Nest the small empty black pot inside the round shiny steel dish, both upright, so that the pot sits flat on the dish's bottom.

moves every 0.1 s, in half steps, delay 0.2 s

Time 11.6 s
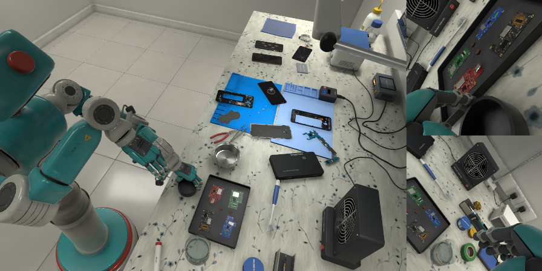C549 R476622331500600500595500467063t510492581i514569582m503570583r492570580l481569568e425611303 L495680353500600500401500515062t510505582i516433583m504433583r493474544l486474540e447663398

Lt500491501i500501500m500501500r500500499l500500499
Lt500483502i500504501m500504500r500500498l500500498
Lt500480501i500509501m500508500l501500498
Lt501483501m500509500r500500498
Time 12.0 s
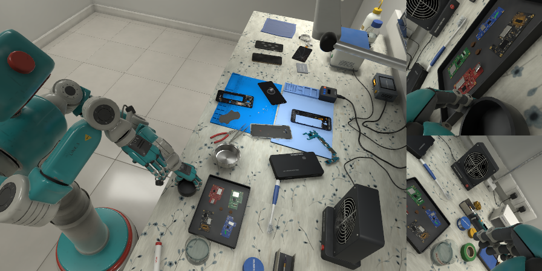C549 R476622331500600500595500467063t510492581i514569582m503570583r492570580l481569568e425611303 L495680353500600500401500515058t510503582i516435583m504435583r493474544l486474539e447663398

Li499511501m500511499r500500498l501500498
L497498500
L497494500t500483500r500500498
L497480500i499509501m500509500r500500498l500500498
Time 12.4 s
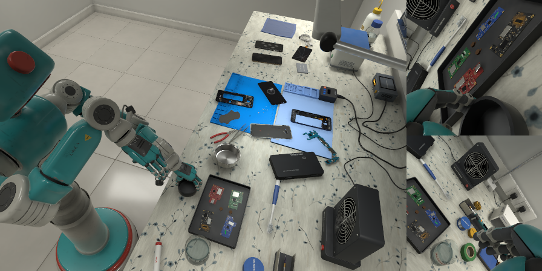C549 R476622331500600500595500467063t510492581i514569582m503570583r492570580l481569568e425611303 L495680353500600500401500515056t510502582i516436583m504436583r493474541l486474537e447663398

L497460500
L502436506502498499500e522466494
L513422515500498497500
L536434535500498494500
